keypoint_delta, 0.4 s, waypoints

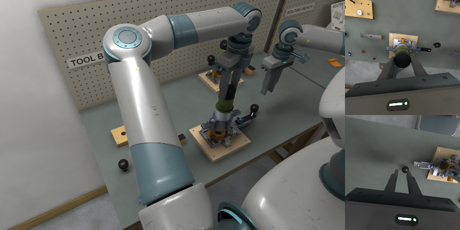R 412 615 755, 0 100 -1, -88 0 -48, 31. L 197 507 612, 0 100 0, 73 0 69, 53. Base. Camera 761, 0 71 70, 100 0 0

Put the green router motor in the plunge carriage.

R499499499502500500502501501 L501507500491500494506499507 B500500500
